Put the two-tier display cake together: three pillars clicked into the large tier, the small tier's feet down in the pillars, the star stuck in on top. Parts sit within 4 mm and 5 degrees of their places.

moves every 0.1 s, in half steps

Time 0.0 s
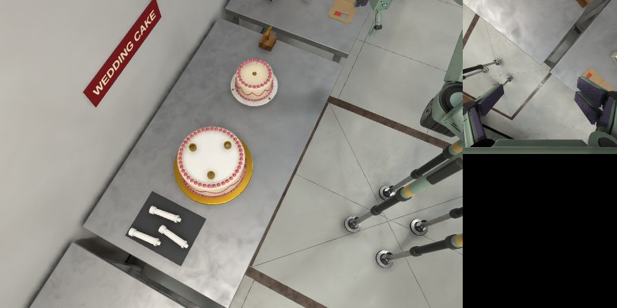C569 R614750473494600504480495598120e700724459

hold
B500501500
B500503500
B500507500
B500511500
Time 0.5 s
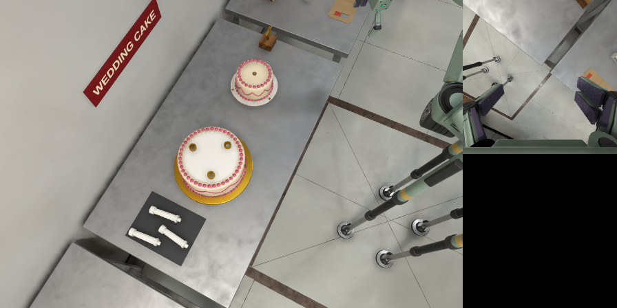C569 R613750472494600504480495598120e699724458

B500515500
B499519500
B499522500
B499525500
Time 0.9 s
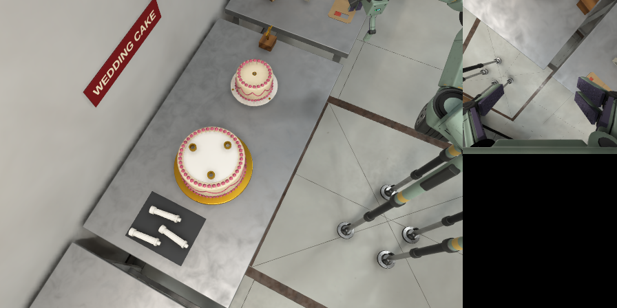C569 R607750467494600504480495598120e693724453

B500527501
B500530501
B499533500
B499536500
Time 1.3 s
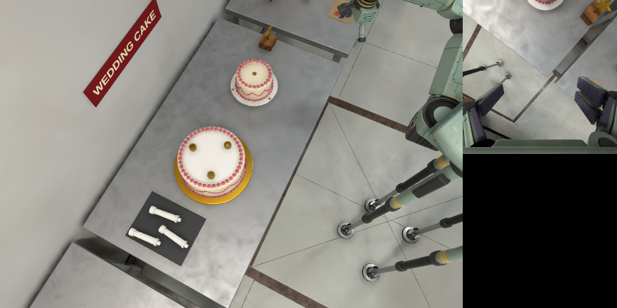C569 R598750460494600504480495598120e684724446

B499539500
B499541500
B499543500
B499544501
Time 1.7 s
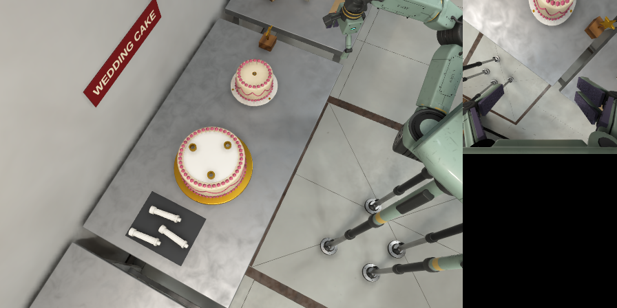C569 R585750449494600504480495598120e671724435

B499545501
B499546500
B499548500
B499547501
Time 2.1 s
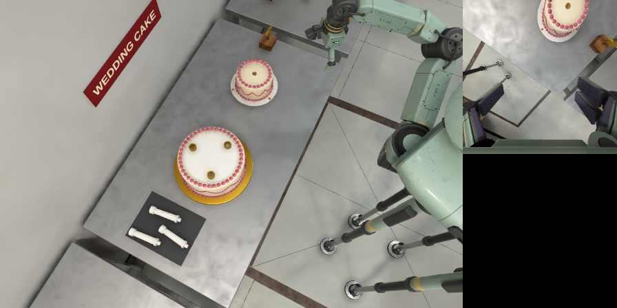C569 R572750438494600504480495598120e656724423

B499547501
B499547500
B499546500
B499546500
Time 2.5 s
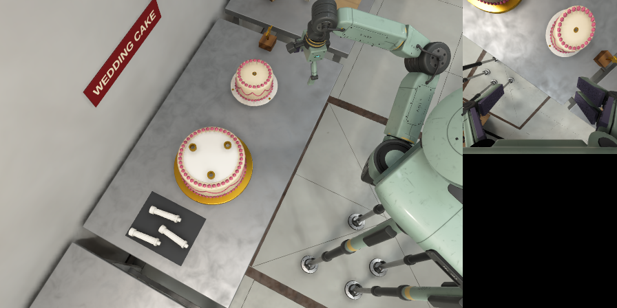C569 R555750424494600504480495598120e641724410

B499545500
B499543500
B499542501
B499540501
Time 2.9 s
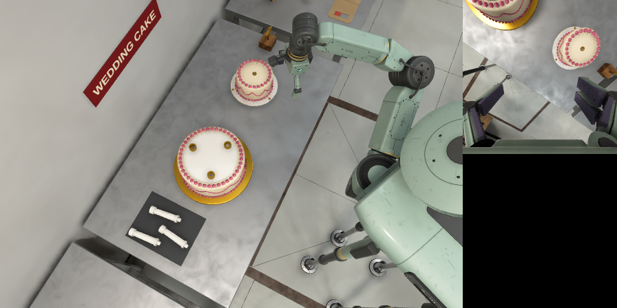C569 R541750412494600504480495598120e627724399

B499538501
B499536500
B499533500
B499529500
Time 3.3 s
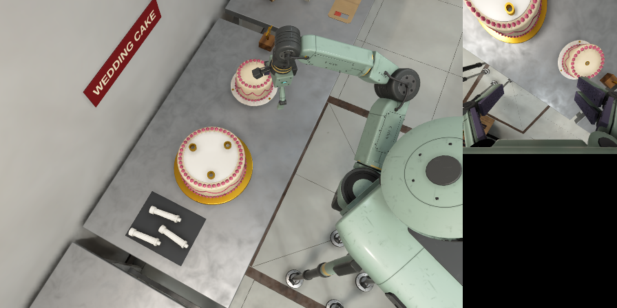C569 R531750403494600504480495598120e616724389

B499526500
B500523500
B500521500
B500517500
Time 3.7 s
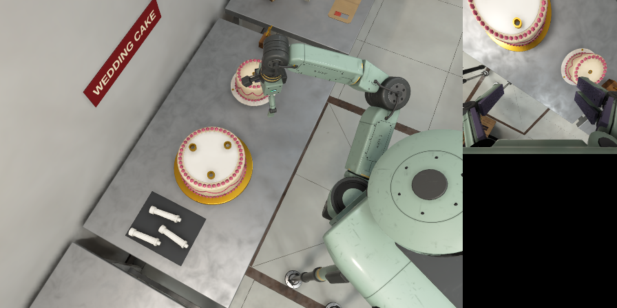C569 R522750396494600504480495598120e608724382

B499514500
B500510500
B500506500
hold
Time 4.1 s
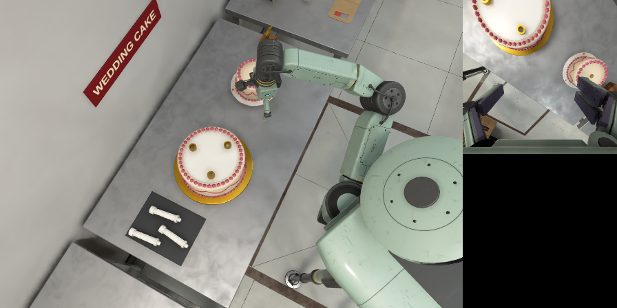C569 R518750393494600504480495598120e605724380

hold
hold
hold
R499500498500500500460
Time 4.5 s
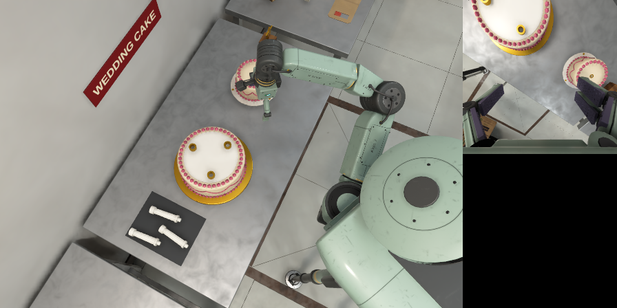C569 R519750393494600504480495598120e605724380

R494500492501502504460
R484500482503504510460
R469502466507508520460
R454504452509512526460
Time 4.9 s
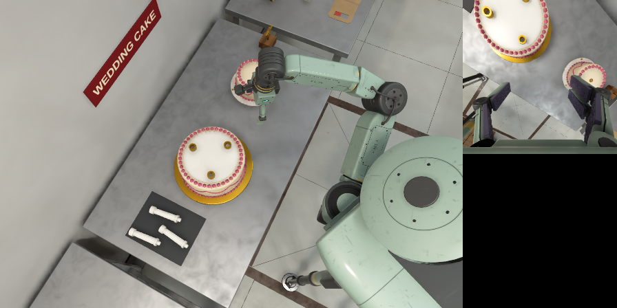C569 R514750388485599508485490598098e606724379

R442506436510514530460e506518508
R434506427508516534460e491526517
R427508420505516534460e472530526
R423510415503518530467e452526529
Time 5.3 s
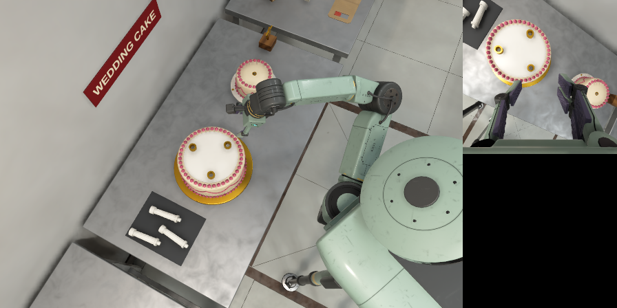C569 R500752373465592516499482598062e604728382

R423516413500518523500e427524533
R423520413496518518500e417510526
R422522411492518513500e399504522
R425526414490518507500e384508516
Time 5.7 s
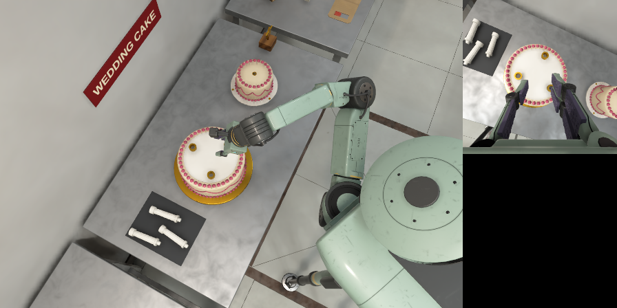C569 R486755357457588519512485598042e587730387

R425532411487516500500e372506507
R426536416486516495500e374498493
R429538416484516489500e366508486
R430542415481516485500e367512478
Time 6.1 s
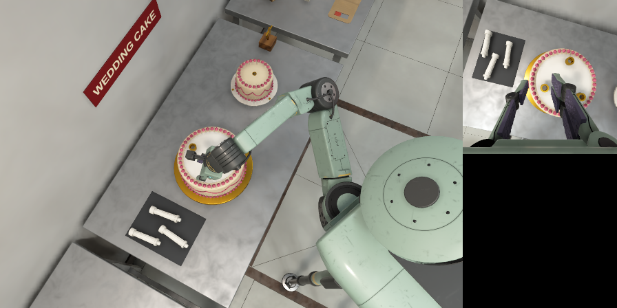C569 R470763337464592514525495597042e561731386

R431548416479516479500e376506466
R434550420479516476500e386502456
R441550426481516472500e394510453
R445550431480514470500
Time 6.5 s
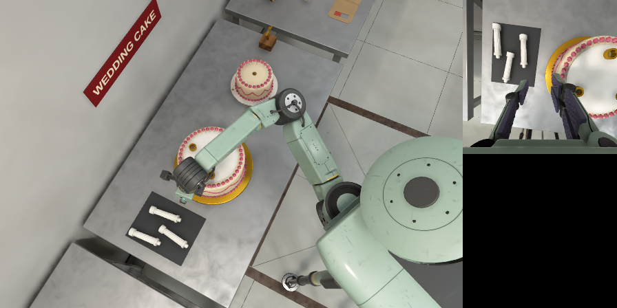C569 R458772323480598505534502594042e536732378

R449552436480514467500
R452552441480512467500
R455552444482512466500e419528443
R457550447483512468500e426530443
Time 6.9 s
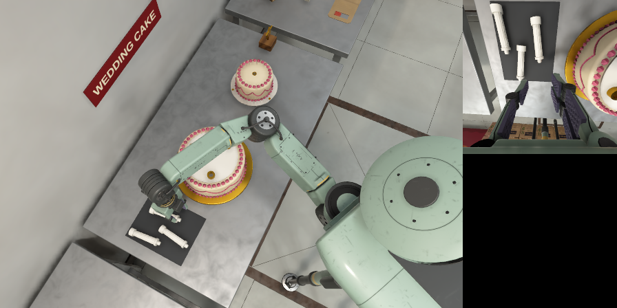C569 R447784309508599491545504589042e517738367

R460548450485512467500
R462548453485512467500
R466546458486510468500
R472542463488508471500
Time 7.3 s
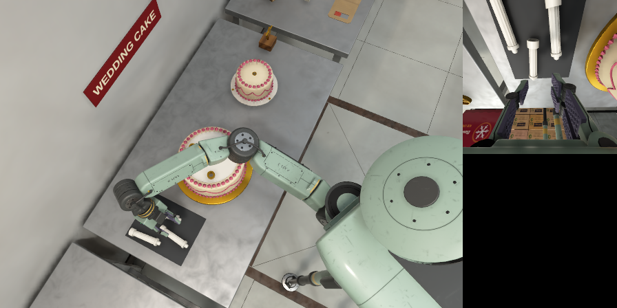C569 R440794299530593480552502585042e503747353

R479530473491506479500
R485520481493506485500
R493510490
hold
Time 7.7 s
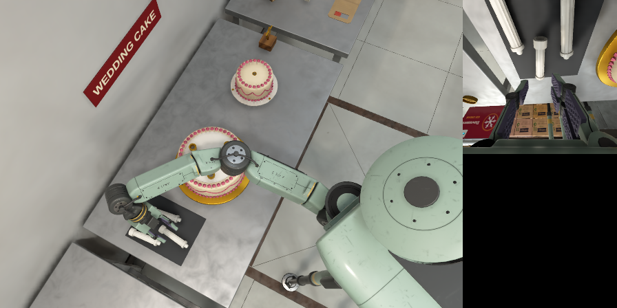C569 R437797296538589475555500583042e497752345

hold
hold
R500512500
R502526499
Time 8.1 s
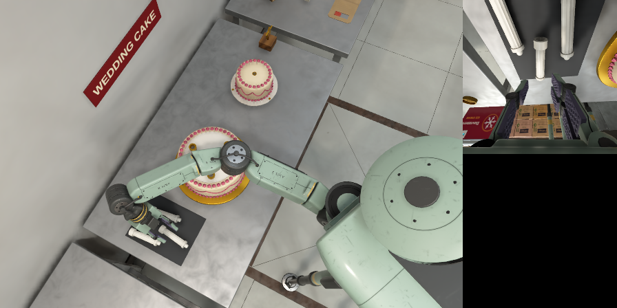C569 R437799296538589475555500583042e497753345

R503548498
R505560496
R506566498
R505562496500500500460
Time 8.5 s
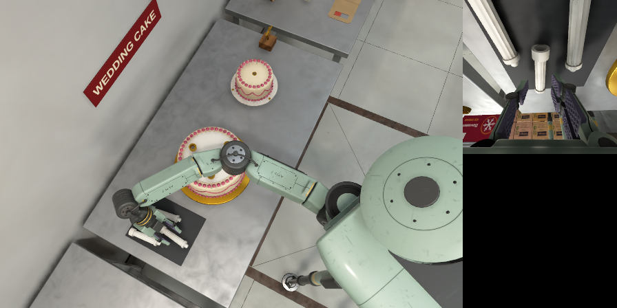C569 R438811295538589475555500583042e497758347

R503544498498500501460
R502526499498500501460
R500510500500500500463
hold
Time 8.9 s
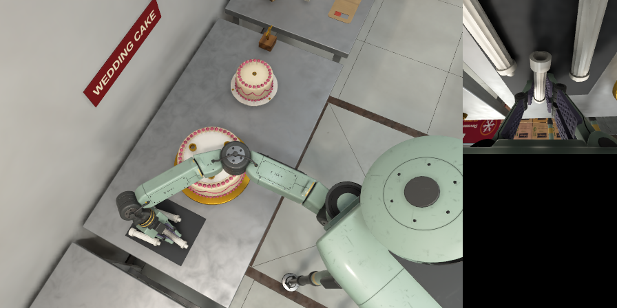C569 R438816295538589475555500583020e497761348

R500500500
hold
hold
hold
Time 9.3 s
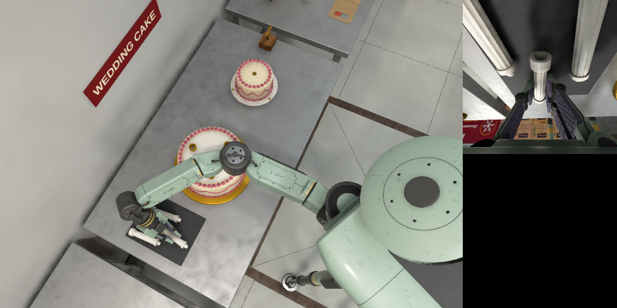C569 R438816295538589475555500583019e497761348

R500488500
R500472500
R500448503501500502500
R500432507501500504500
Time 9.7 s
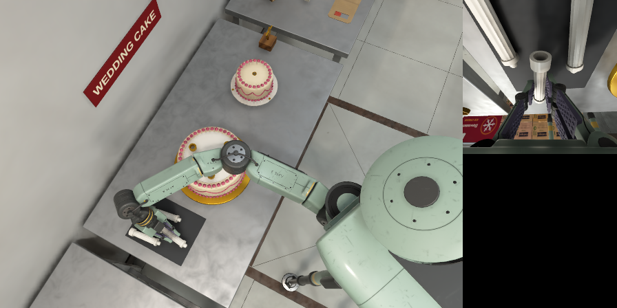C569 R438809295537589475555500583019e498759348

R506418521504498512500
R511414534507494520500
R516414551511492527500
R519418561511490532500
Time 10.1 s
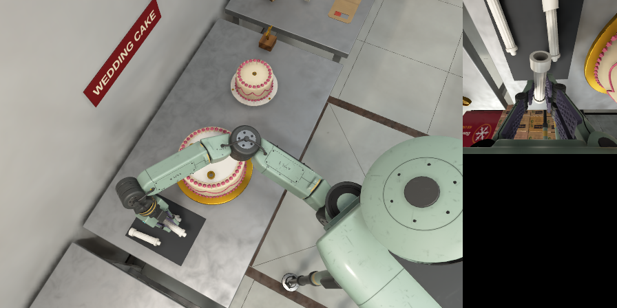C569 R441791303523596482552504586019e504747355

R519424568512490536500
R519430568513490538500
R521440567514490535500
R521446567515490536500
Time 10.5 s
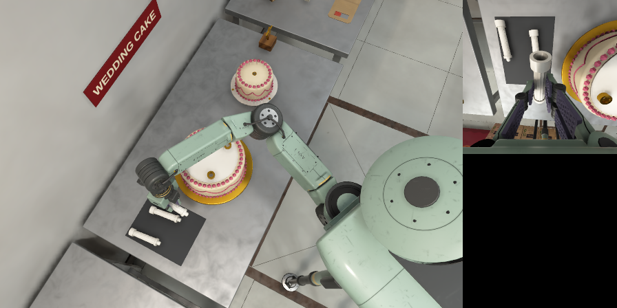C569 R444779315501600491544508589019e519736367

R519452568513490538500
R519458568513490538500
R519466568514490535500e582506551
R520472565514490535500e574536554
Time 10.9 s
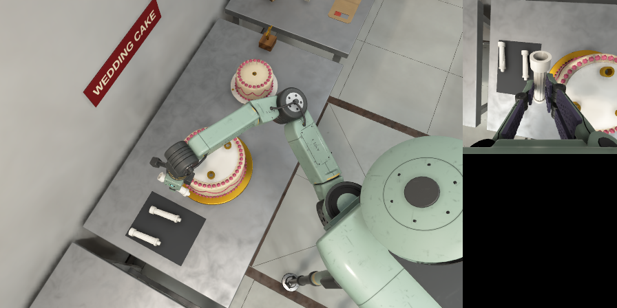C569 R449769331472596501534509593019e537732378

R518478567512490536500e576546553
R519482568513492538500e588540549
R519490568513492538500
R518496567515490536500
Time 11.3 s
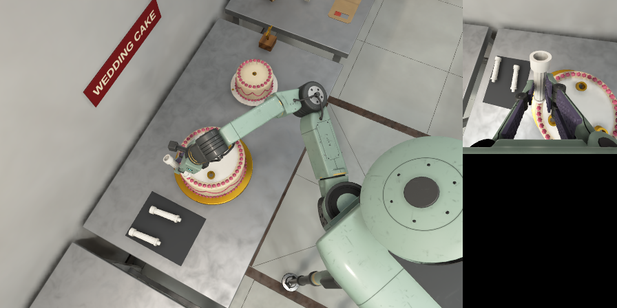C569 R453766345447584507526509596019e554741389

R520502565515490536500
R521506567513490538500
R521510567512490539500
R521514567513490538500
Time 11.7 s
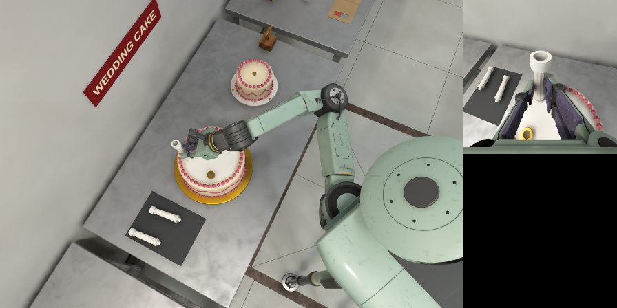C569 R457767359426567509517505599019e574754394

R520518565512490536500
R519518561513492533500
R514516545509494526500
R510512530508496517500
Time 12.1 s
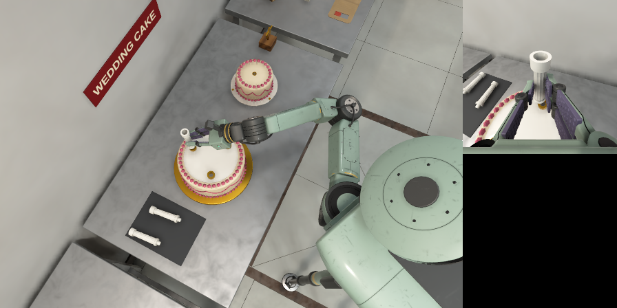C569 R460771370413548509510500599019e591773394

R505506514504498509500
hold
R500502500
hold
hold
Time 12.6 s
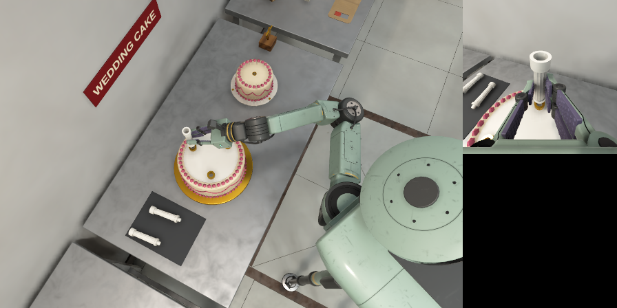C569 R461771371412546510510499599019e594777393

hold
R500508500
R500518500
R500526500498500501500
R500530500
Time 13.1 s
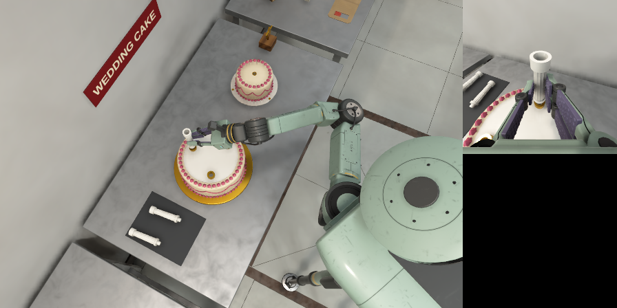C569 R461774371412546510510499599019e594779393

R500530500
R500528500
R500526500
R500532500
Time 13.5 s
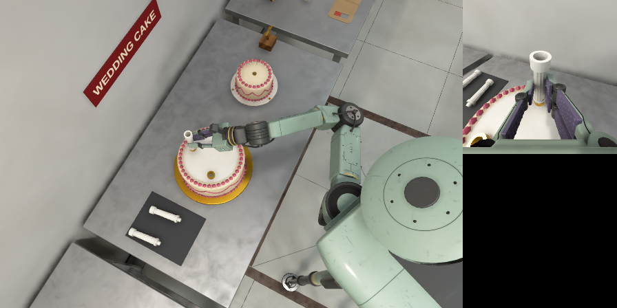C569 R461778371411544510510499599019e596784392

R498536501
R499540498
hold
R497540500
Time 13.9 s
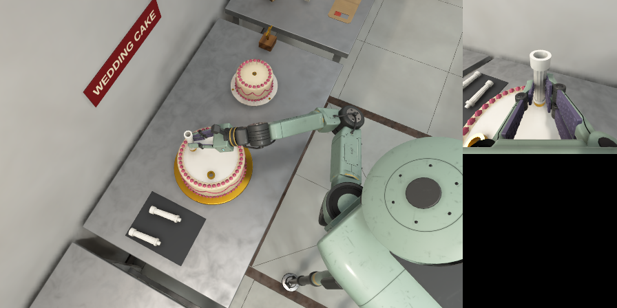C569 R461778371409541510510499599019e597787391

hold
hold
R497522500
R497506500
R499500498
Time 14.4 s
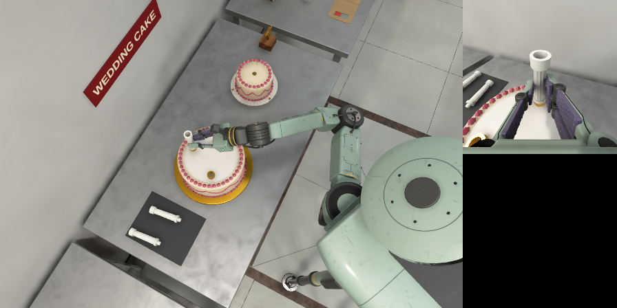C569 R461778371410543509510499599019e596785392

R500496500
R500496500
hold
hold
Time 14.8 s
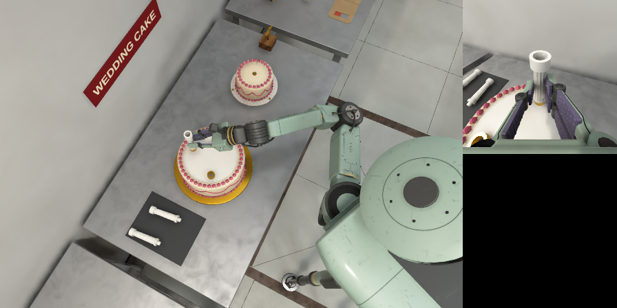C569 R461778371412546509510500599019e595783392

R500498500501500502523
R500502500
hold
hold
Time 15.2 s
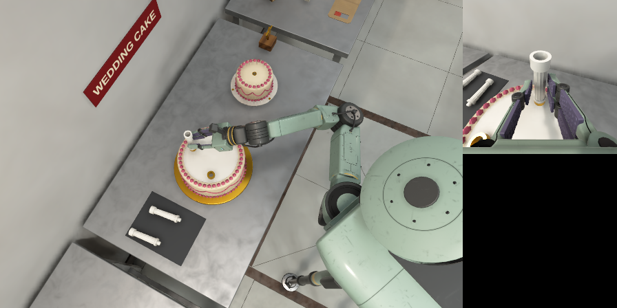C569 R461778371411545509510499599032e595783392

hold
hold
hold
hold
R512494499
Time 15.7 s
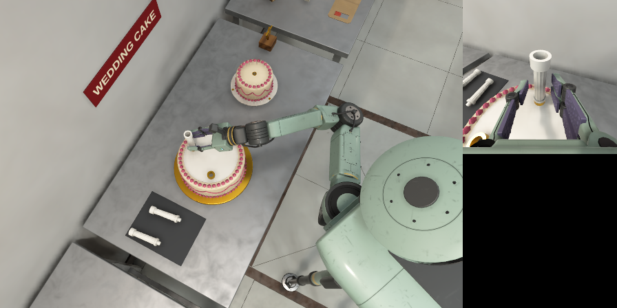C569 R461778371411545509510499599042e595783392

R525484496
R545472493
R556464490500500497500
R556460478497502490500
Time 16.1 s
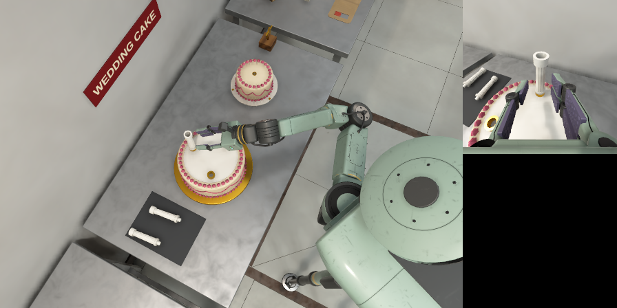C569 R470772370412546510510499599042e602781391

R544458462495502481500
R528460444493504470500
R510464434491506464500e445372514
R498468428490506460500
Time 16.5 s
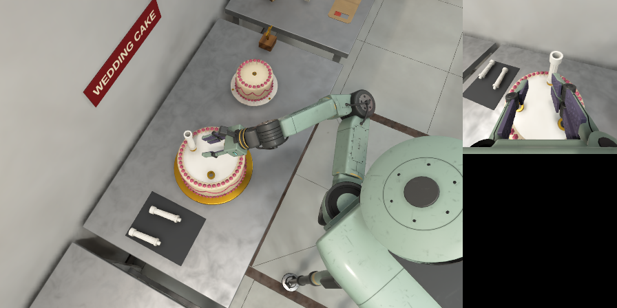C569 R475765360422561510513501599042e598761393

R491476429491506459500
R484484432490506460500
R479492436490506460500
R471500439490506460500
